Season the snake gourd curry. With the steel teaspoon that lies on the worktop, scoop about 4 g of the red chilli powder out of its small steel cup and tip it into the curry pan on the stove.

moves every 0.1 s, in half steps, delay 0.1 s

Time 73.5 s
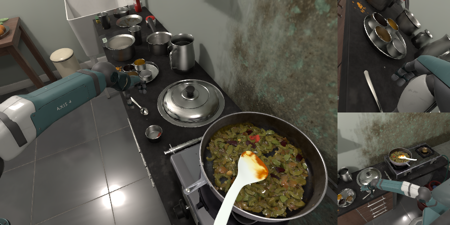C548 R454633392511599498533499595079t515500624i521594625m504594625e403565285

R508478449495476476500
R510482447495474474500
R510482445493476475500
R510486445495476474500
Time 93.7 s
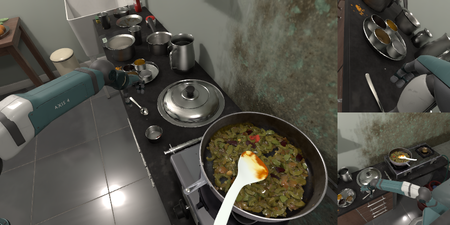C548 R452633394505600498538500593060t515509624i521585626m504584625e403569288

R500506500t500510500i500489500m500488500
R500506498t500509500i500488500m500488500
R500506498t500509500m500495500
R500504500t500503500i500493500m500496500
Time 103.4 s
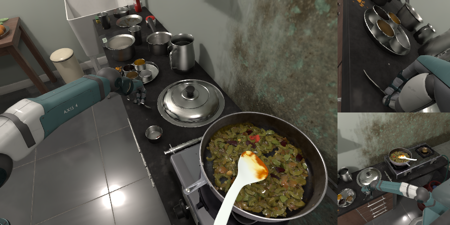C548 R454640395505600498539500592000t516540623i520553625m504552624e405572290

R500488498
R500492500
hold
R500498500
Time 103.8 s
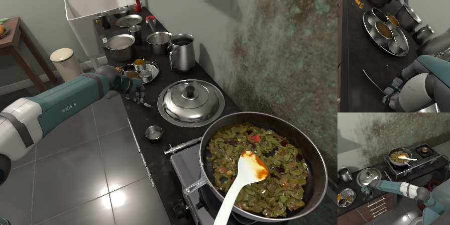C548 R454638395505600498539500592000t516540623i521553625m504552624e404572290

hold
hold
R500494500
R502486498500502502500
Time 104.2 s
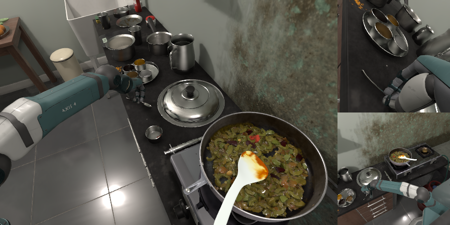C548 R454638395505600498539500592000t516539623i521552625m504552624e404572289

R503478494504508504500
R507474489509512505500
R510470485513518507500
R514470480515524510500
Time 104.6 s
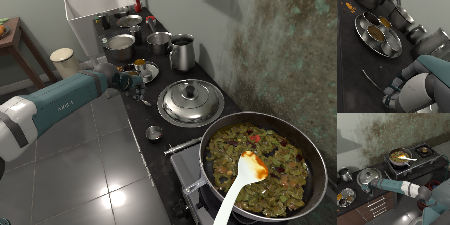C548 R455634394502600502545497589000t516539623i521552625m504552624e404569288

R518470478518526512500
R519470476519526512500
R519472472521526512500
R519472470521526510500
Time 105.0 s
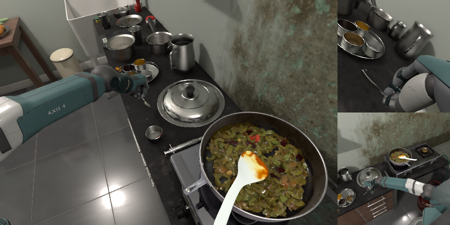C548 R458627390496599516562490578000t516539623i521552625m504552624e403562282

R517474470523524507500
R515480470525520505500
R510484469528516501500
R508486467530514497500
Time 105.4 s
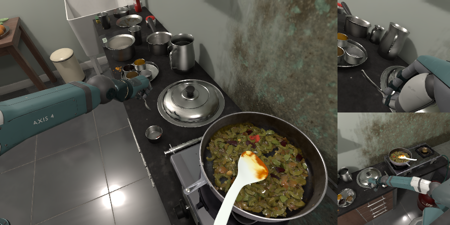C548 R462622383496593537575478563000t516539623i521552625m504552624e401552272

R506488465532512494500
R504490465533512492500
R502490466533510492500
R502490466534510494500
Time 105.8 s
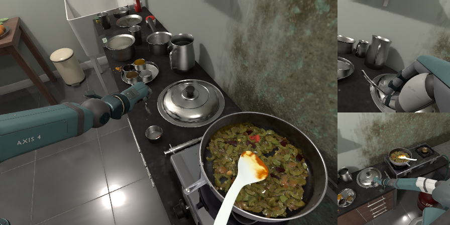C548 R463619378503583556578463550000t516539623i521552625m504552624e399548266

R502492464534510494500
R502494462536508494500
R500496462535508492500
R500496462535506492500
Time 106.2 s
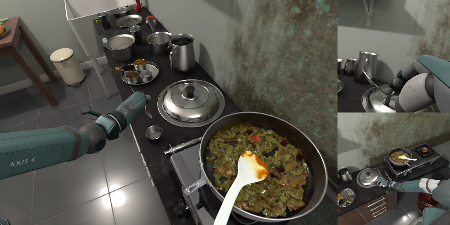C548 R463617370511565575579449534000t516539623i521552625m504552624e398545262

R500496462534506494500
R499498460534506494500
R500502462533504492500
R500508464533504492500
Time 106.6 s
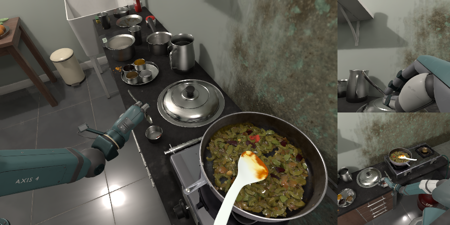C548 R463616361517541589576437514000t516539623i521552624m504552624e400547263

R500514468527502493500
R499520474521502493500
R500522486511502495500
R501520494506500497500
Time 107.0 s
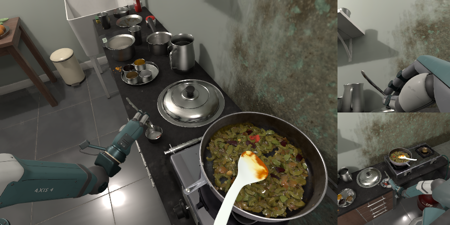C548 R463618356520527594574433503000t516539623i521552624m504552624e404551267

R502510498
hold
hold
hold
R500508496506500499500
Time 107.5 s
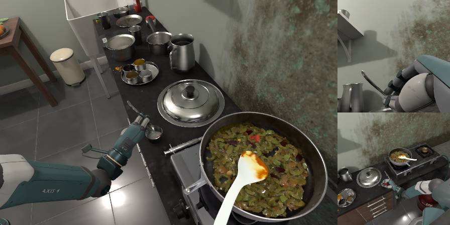C548 R464620356521525595573432502000t516539623i521552624m504552624e406553269

R501516492514500498500
R501526490516500498500i499492497m500494497
R501530492514500496500
R500528496
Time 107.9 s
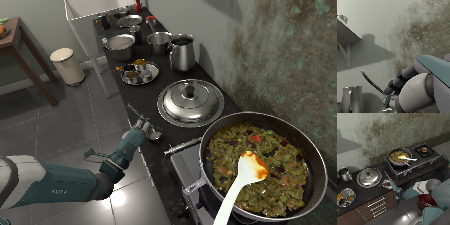C548 R464624354520517596572431497000t516539623i521553625m504551624e411559274

R502524500502500496500
R502516500495504491500
R502512500492506485500
R502508500490508481500
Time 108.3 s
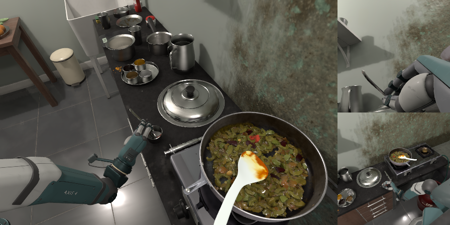C548 R464628354522515596570428495000t516539623i521553625m504551624e412562276

R504508502490508479500
R504508502490508479500
R502508502490508481500
R500504504490506483500
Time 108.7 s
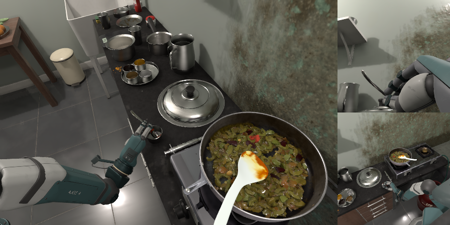C548 R465631354531519593557418498000t516539623i521553625m504551624e414565277

R498502504490506483500
R496500504488506481500
R495500507488506481500
R493498509486506480500
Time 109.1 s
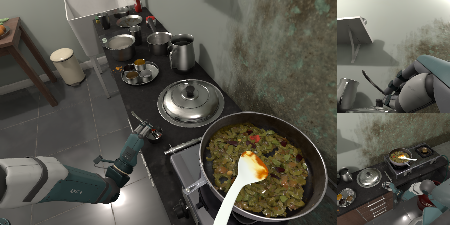C548 R465631355537522590547412502000t516539623i521553625m504551624e414565278

R491498511483508478500
R489496509483508476500
R491494509485508476500
R491492511483508478500
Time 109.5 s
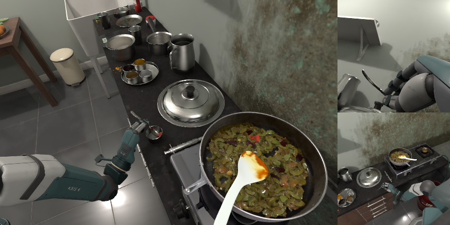C548 R464631357546525585532406510000t516539623i521553625m504551624e412564278

R489490511484506480500
R491488507488506483500
R493492505490504487500
hold
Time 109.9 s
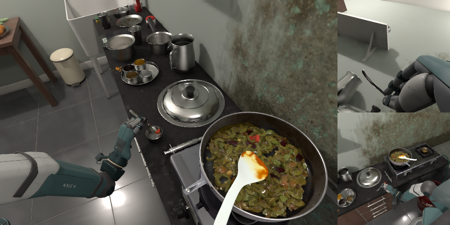C548 R463629359555526579517404520000t516539623i521553625m504551624e410562278

hold
hold
hold
hold
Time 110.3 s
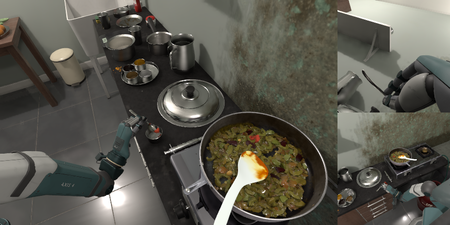C548 R462629359556527579516404521000t516539623i521553625m504551624e409562278

hold
R500494500498500498500
R502486502494502499500
R508470499490504497500
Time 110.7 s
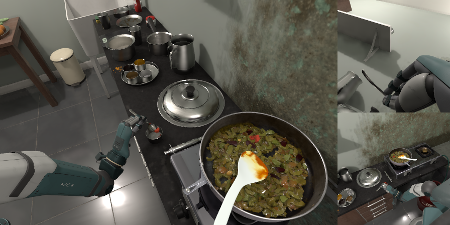C548 R462627359556528578515404523000t516539623i521553625m504551624e409561277

R518456496488506497500
R533438492490508497500t499513495i499491496
R547422487494510497500
R556414481496512496500
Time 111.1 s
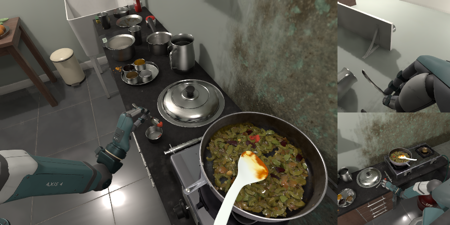C548 R468618358560532573515405529000t515539623i521552625m504551624e406555271

R560412479496512496500
R562412479496512496500
R564414479498512496500
R566420476498512498500
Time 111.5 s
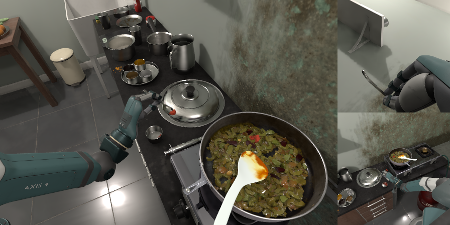C548 R481599354567532567515406531000t515539623i521552625m504551624e403547261

R568428476498512500500
R575444471502512504500
R581462468505510507500
R587478466505510511500
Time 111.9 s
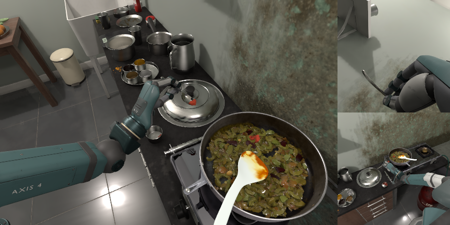C548 R496585348572533561519406529000t515539623i521552625m504551624e402544255

R588488464508510513500
R592494461510510515500
R592494461510510515500
R586494462512508515500
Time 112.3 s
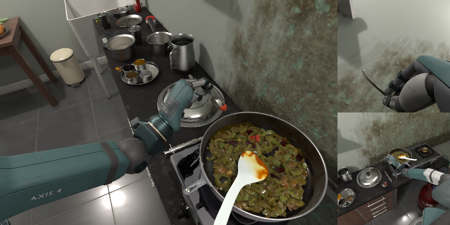C548 R515583341573538558531407522000t515539623i521552625m504551624e408546254

R578494465514508515500
R565492468516504516500
R547490472518502520500
R528488479521500522500
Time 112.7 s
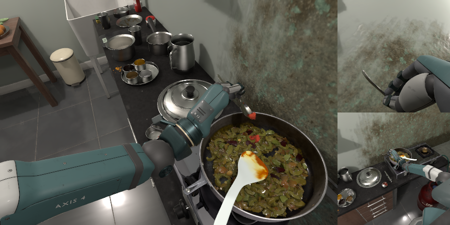C548 R530582335570540559543410511000t515539623i521552625m504551624e415550254

R516488484523498524500
R511490487525496523500
R510490485527498523500
R510490485527498525500
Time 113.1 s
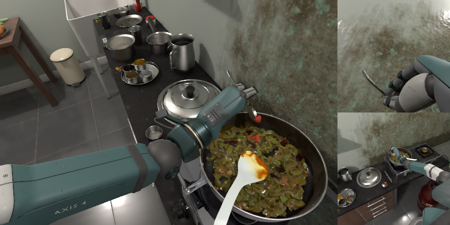C548 R533579332561540568559420494000t515539623i521552625m504551624e416550252

R512492484527498525500
R512494484525500523500
R512496484525500523500
R512494482527500523500
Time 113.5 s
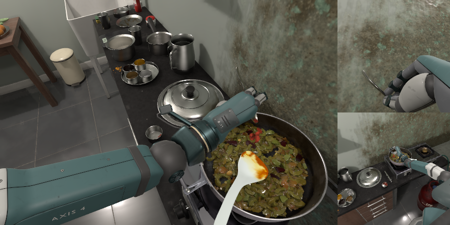C548 R536578329553537576573434481000t515539623i521552625m504551624e416550251

R514496482527500523500
R516498482527502523500
R516502482527502525500
R514502482527502525500
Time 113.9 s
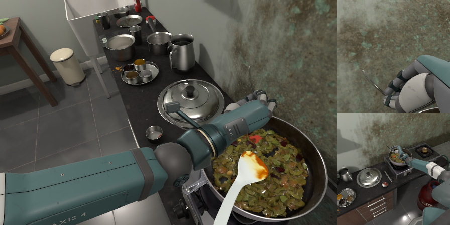C548 R538577326548530582582451470000t515539623i521552625m504551624e417550250

R514502480527502523500
R516504480529504521500
R516508480527504521500
R514508482524504519500
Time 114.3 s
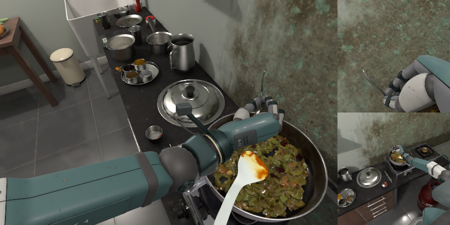C548 R541578323545521587588472461000t515539623i521552625m504551624e418550249

R510506485520504518500
R507506489516502512500
R503504494509502507500
R502502496504502504500
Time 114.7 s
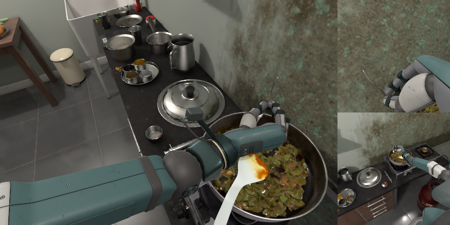C548 R543579320545513588589489456000t515539623i521552625m504551624e419551249

hold
hold
R500500500500500500500
hold
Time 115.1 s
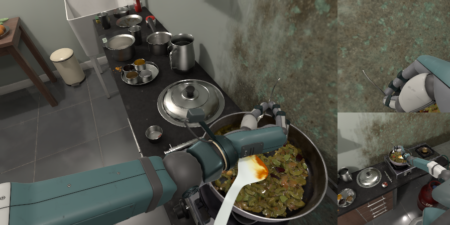C548 R543579320545513588589489456000t515539623i521552625m504551624e419550249

hold
R494498505496500500500
R487498510492498501500
R474496521486494502500
R463494530480492502500
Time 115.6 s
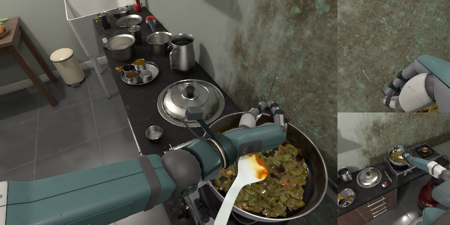C548 R542579321544516588590489457000t515539623i521552625m504551624e418550249

R452492540474490503500
R447492546470486503500
R445492551468486504500
R445492549468484504500
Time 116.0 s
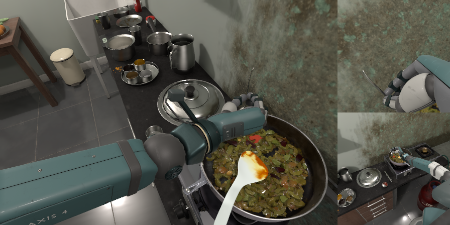C548 R533578329537532587593484466000t515539623i521552625m504551624e413547249

R443492549470484501500
R445492549470482501500
R445494551470482501500
R445494551470480499500
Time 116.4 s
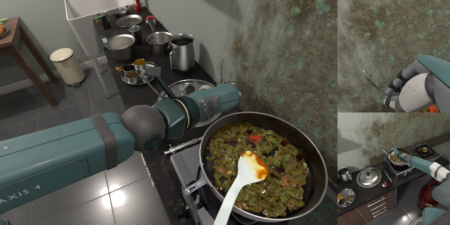C548 R521578338527552581596479482000t515539623i521552625m504551624e408544250

R447494548472480499500
R447492548472480499500
R447494550472478499500
R447494548474478499500
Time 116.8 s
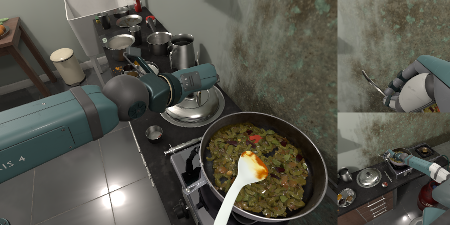C548 R508577349514570570597477504000t515539623i521552625m504551624e405544253

R447498548474478499500
R449502548474478499500
R449512548475476497500
R449524548477476495500
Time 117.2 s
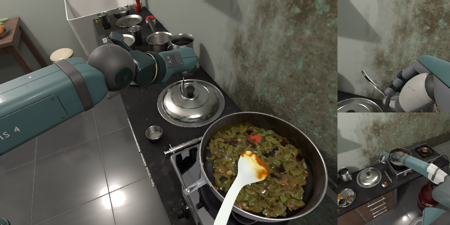C548 R498577358506581558595478521000t515539623i521552625m504551624e405546257

R449540546477476495500
R449552546477474495500
R449560546477474495500
R449562544479474492500
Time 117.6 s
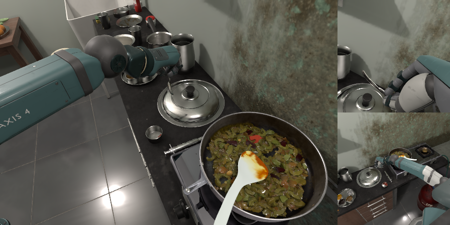C548 R488586367500590543589480542000t515539623i521552625m504551624e405549263

R449562544481474492500
R449562546479474492500
R449562546479472492500
R449562544481472492500
